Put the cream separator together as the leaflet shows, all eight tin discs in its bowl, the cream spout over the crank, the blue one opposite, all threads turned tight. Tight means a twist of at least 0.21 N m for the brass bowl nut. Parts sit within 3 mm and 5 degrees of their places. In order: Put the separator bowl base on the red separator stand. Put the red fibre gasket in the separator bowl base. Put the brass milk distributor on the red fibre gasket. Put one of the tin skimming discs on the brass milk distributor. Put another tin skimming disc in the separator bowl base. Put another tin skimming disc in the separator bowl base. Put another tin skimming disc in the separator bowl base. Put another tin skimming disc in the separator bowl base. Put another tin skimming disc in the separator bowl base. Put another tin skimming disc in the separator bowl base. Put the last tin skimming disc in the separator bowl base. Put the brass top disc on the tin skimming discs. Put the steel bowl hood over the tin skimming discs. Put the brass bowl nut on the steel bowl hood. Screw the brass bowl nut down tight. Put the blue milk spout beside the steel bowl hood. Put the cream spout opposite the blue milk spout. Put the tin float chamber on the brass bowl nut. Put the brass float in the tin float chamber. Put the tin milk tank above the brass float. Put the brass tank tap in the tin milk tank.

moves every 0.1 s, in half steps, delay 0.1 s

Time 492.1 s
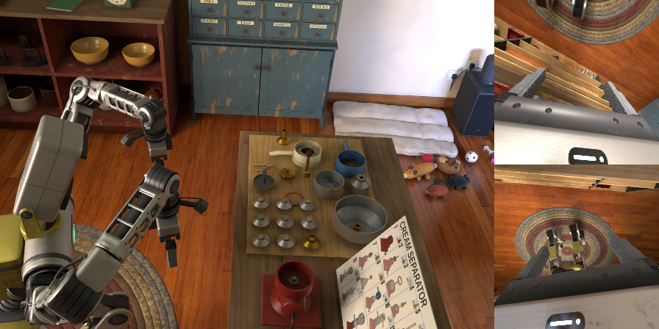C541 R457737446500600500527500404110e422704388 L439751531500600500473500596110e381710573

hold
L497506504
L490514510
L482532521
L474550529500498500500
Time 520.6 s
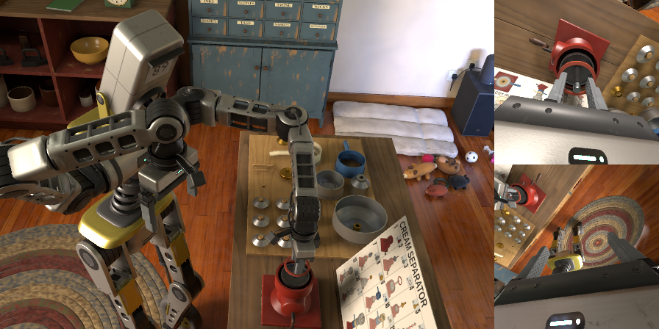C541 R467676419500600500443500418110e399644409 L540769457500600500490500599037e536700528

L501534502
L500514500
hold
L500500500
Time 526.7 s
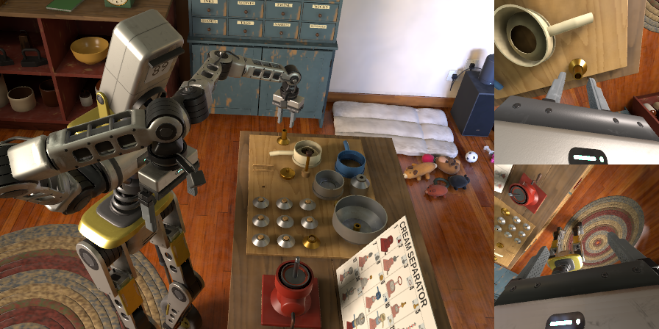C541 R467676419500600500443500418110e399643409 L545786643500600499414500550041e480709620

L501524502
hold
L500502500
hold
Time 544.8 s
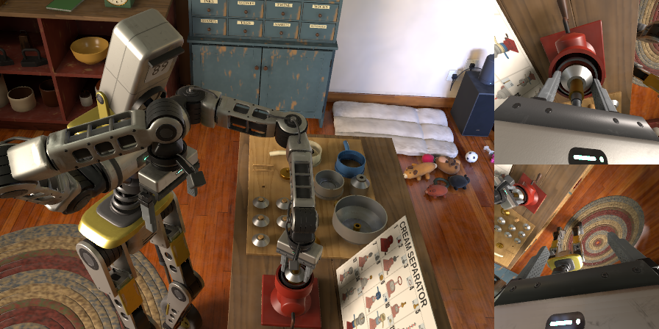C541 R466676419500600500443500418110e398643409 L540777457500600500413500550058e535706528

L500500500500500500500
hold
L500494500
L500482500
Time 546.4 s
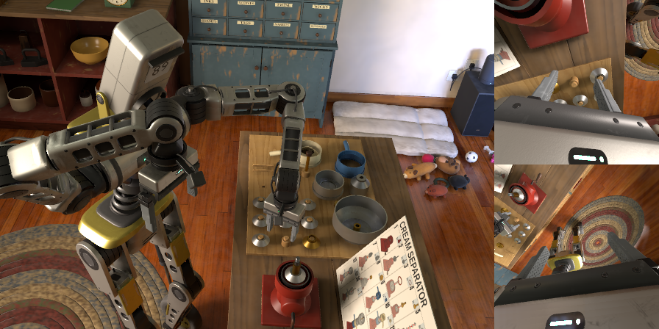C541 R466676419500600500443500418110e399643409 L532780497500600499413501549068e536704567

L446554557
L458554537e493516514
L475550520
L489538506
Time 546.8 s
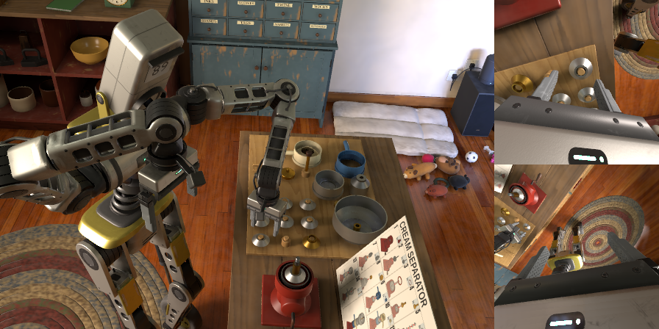C541 R466676419500600500443500418110e399644409 L521792510500600500413500549068e533708575

L498524501
L500510500
hold
L500500500
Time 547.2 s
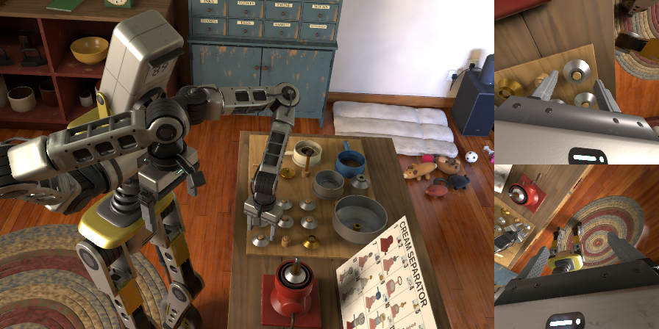C541 R466676419500600500443500418110e399644409 L519797511500600500413500549068e533710574

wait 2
L500510500
L500520500
L500530500
L500532500
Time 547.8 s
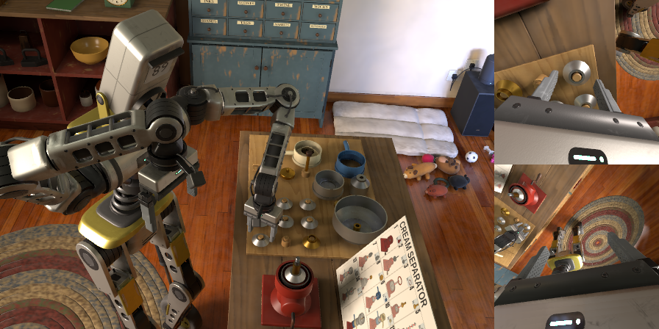C541 R466676419500600500443500418110e399644409 L519799511500600500413500549068e533711574

L500526500
L500516500
L502508499
hold
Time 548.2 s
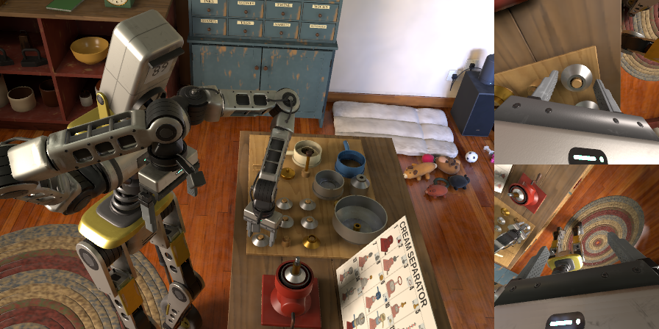C541 R466676419500600500443500418110e399644409 L519805511500600500413500549068e533714572

hold
L500500500500500500487
hold
hold
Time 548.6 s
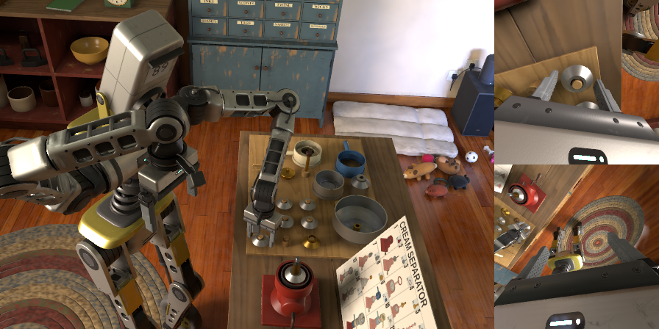C541 R466676419500600500443500418110e399644409 L519805511500600500413500549061e533714572

hold
hold
L500500500500500500497
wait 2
L500488500
L500472500
L500450497
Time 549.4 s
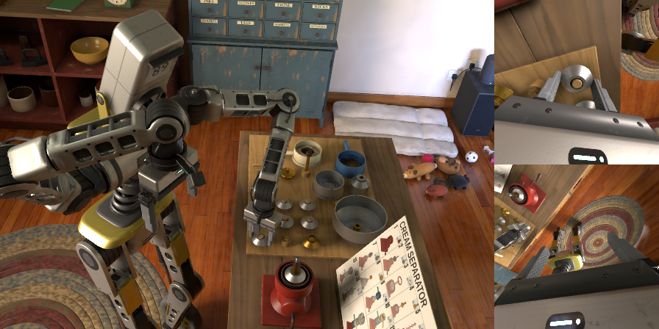C541 R467676419500600500443500418110e399644409 L519803510500600500413500549058e533714572

L504430492
L509414477
L517406460501498502500e510460481
L521410444e517458460
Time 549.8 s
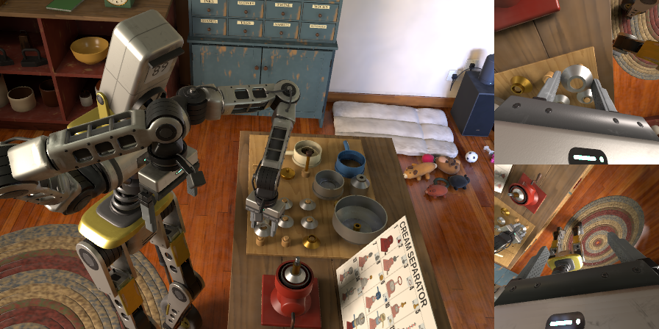C541 R466676419500600500443500418110e399644409 L521788507500600499413500549058e533708574

L527418432500496500500
L530424423
L532428419500496500500
L533434417500496500500
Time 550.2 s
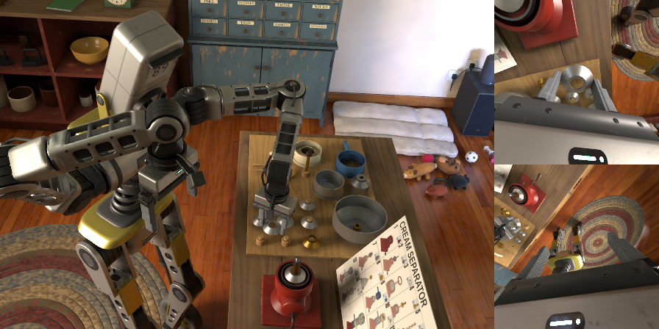C541 R466676419500600500443500418110e399644409 L527770492500600500412500547058e536701564

L534438413500496500500
L536440411499496498500
L535446410499496498500
L534458413499496498500
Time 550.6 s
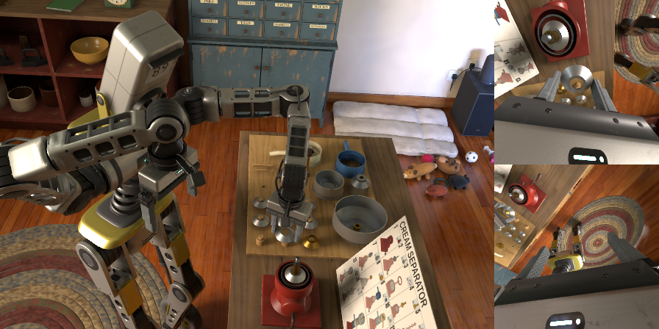C541 R466676419500600500443500418110e399644409 L534757474500600500410500544058e538695548

L532476422500496500500
L524504441
L515532462499498498500
L510556481499498498500
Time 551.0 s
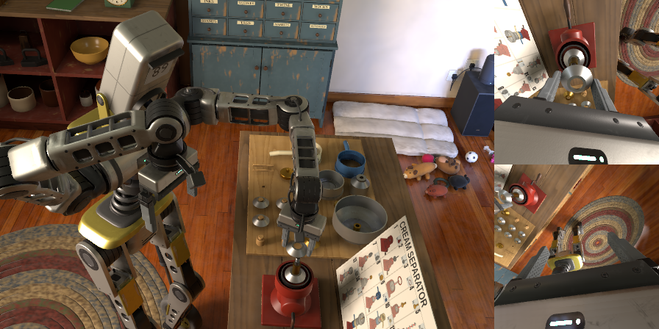C541 R466676419500600500443500418110e399644409 L540754459499600500409499542058e536694532

L505564493
L500554500
L498536501
L498518501
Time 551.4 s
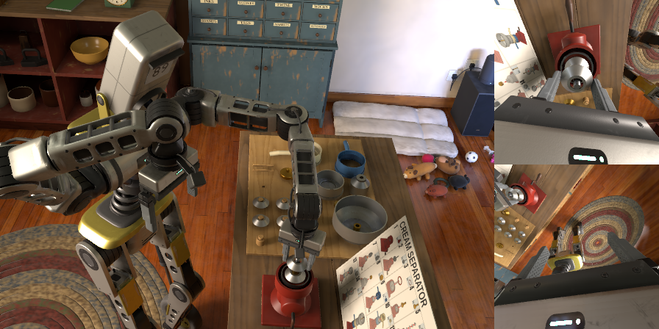C541 R467676419500600500443500418110e399644409 L540766457500600500409500541058e536700529

hold
hold
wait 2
L500502500e500496497
L502508499e497496497
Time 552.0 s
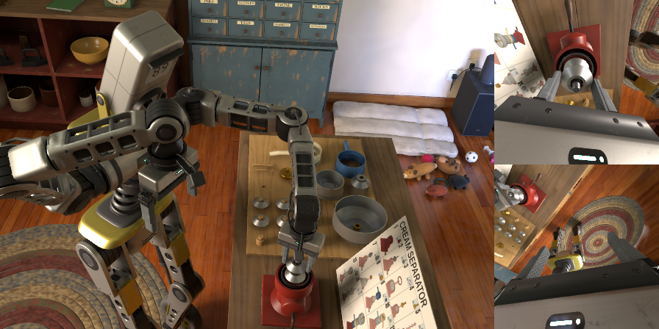C541 R466676419500600500443500418110e399644409 L540767457500600500409500541058e536701529

L500514500
L500518500
L500528500
L500538500
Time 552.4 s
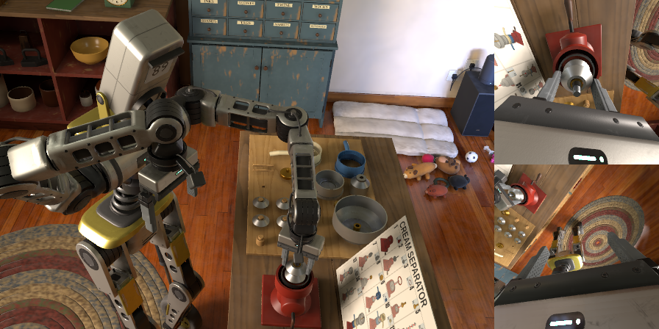C541 R466676419500600500443500418110e399644409 L541770457500600500409500541058e536701528

L500536500
L500524500
L500512500
L500504500
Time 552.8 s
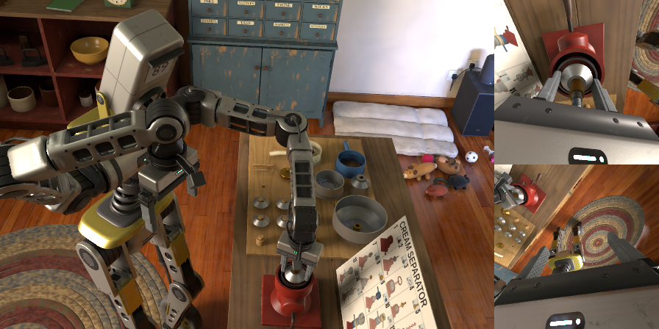C541 R466676419500600500443500418110e399644409 L540777457500600500409500541058e535705527

hold
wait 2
L500500500500500500510
hold
hold
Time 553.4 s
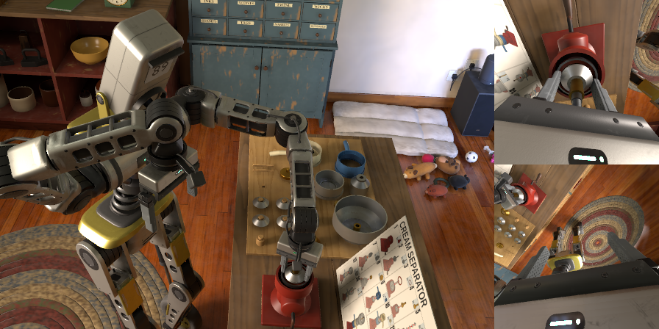C541 R466676419500600500443500418110e399644409 L540777457500600500409500542067e535705527

hold
L500494500
L500482500
L499470506
L501462517
